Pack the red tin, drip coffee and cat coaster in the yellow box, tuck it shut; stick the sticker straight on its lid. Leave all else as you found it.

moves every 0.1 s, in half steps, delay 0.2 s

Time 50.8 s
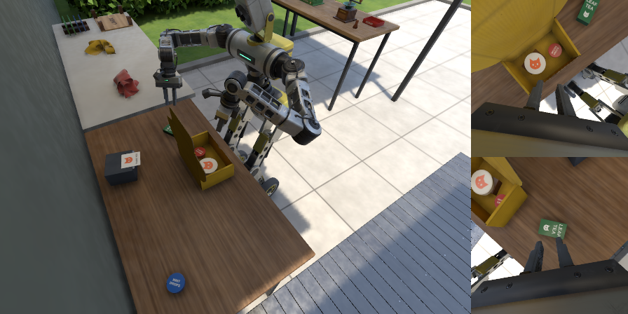C550 R424677478499593463400501506026e414642569 L484661420474596507535502594026e560642400

R506474442496466500500 L483474403494530492500e478452497
R506474442496466500500e499496468 L481476403494532492500e464458501
R504472442496464500500 L477480403494532494500e454458505
R504474442498464500500 L471488405494532494500e444458508
R504474444498466500500 L469492407494532492500
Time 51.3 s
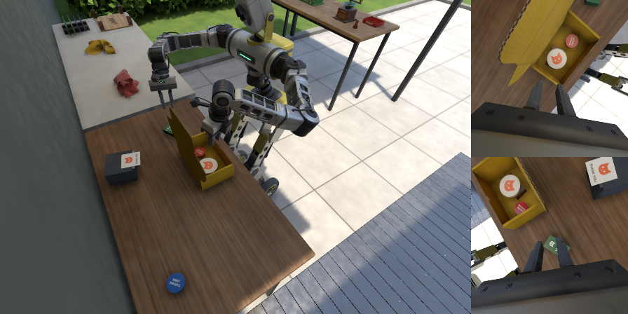C550 R425670462511591461403501474026e413640554 L479654395483598510560502580026e555631399

R503478452496470500500 L472502421492532492500
R503480460496476500500 L476516439492532492500
R503490478498486500500 L485530466494530494500
R500496492 L492538488496524494500
L496528500496514496500
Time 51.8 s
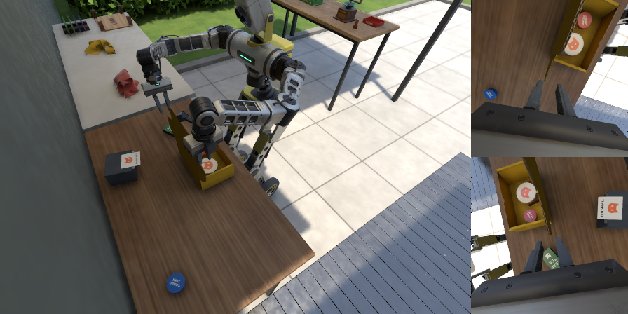C550 R426664449522591464414500448026e416637537 L472656374494599509582500557026e535623404

hold
R500500500 L500502500
hold
hold
hold
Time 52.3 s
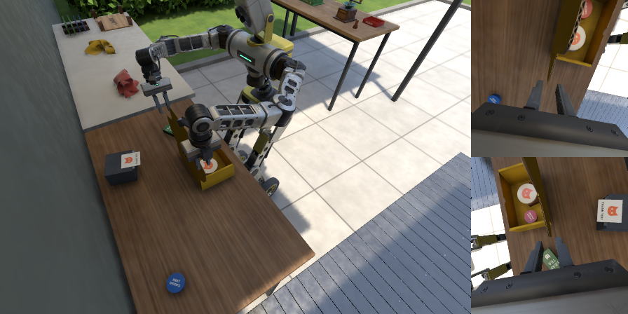C550 R426664449522591464414500448026e416637537 L472659374496600507585500552026e535624404

R502516494 L498518502
R506534488 L496538504500500502500
R509544482500498500500 L494546504
R511544482 L496540504
R508540486 L498524502
R506532488
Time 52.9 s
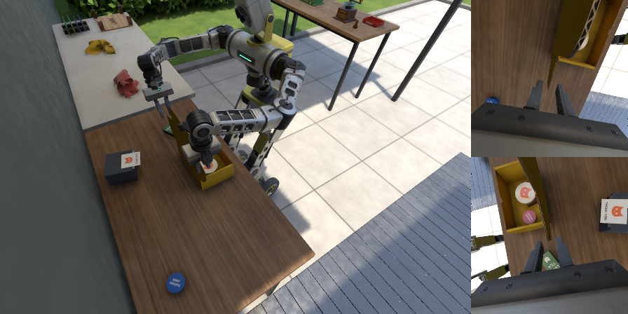C550 R427670447522591464415500448026e416640536 L471665374495600507585500552026e536628403

R504518492 L500500500
hold
hold
R500500500500500502474 L500500500500500500474
hold
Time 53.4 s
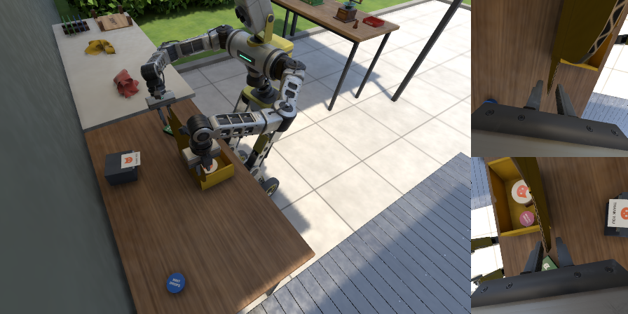C550 R429677444522591464415500448026e417643534 L471669375495600507585501552026e537629403

hold
hold
R502500500500504500500 L500500502500498500500
R508500504500516500500 L506500504500484500500
R514500506500528500500 L510500508500472500500
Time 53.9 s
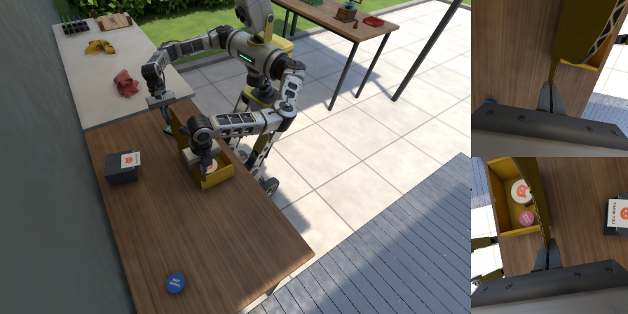C550 R429677444522591464415500448002e417643534 L471669375495600507585501552002e537629403

R518500507500534500500 L512500510500464500500
R518500507500534500500 L512500512502464500500
R518500505500536498500 L512500512502464500500
R518500505500536498500 L510500512502462500500
R520500503500536500500 L510500514500462500500
